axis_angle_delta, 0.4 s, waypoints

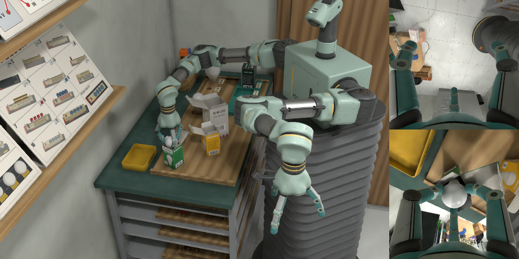R 526 -310 133, 1 0 -100, -84 55 0, 46, tips 0 -31 147, 27 15 146, -27 15 146. L 424 439 356, 0 0 -100, 0 -100 0, 142, tips 0 82 147, 71 -41 147, -71 -41 147. Base. Camera 933 1184 1241, -27 -78 -57, -93 37 -6

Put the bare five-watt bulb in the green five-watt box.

right position: -1.0 -0.6 2.6; rotation: 0.44 -0.90 -0.01 1.6; gripper: 4.9; thumb: 0.0 -0.1 0.0; index: 0.2 0.0 0.0; middle: -0.1 0.1 0.0
left position: 0.0 0.0 0.0
base: 0.0 0.0 0.0
